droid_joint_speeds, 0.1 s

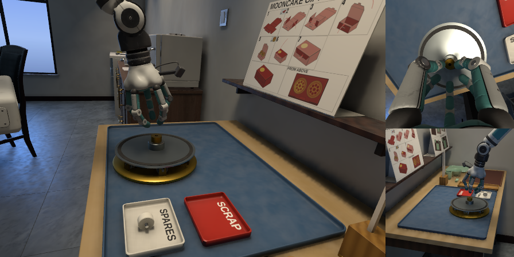R joints 21 6 133 0 28 167, 456 -154 142, 21 -8 -97, -97 13 -22, 41, tips 0 -29 147, 27 -9 146, 17 23 146, -17 23 146, -27 -9 146. Torso joints 653. Camera 160 -697 342, 59 73 -34, 79 -61 7

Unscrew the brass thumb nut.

[0.00, 0.66, -0.64, -0.08, 0.71, 0.09, 0.73, 0.000, 0.000, 0.000, 0.000, 0.000, 0.000, 0.000, 0.000, 0.000, 0.000, 0.000, 0.000, 0.000, 0.000, 0.000, 0.000]
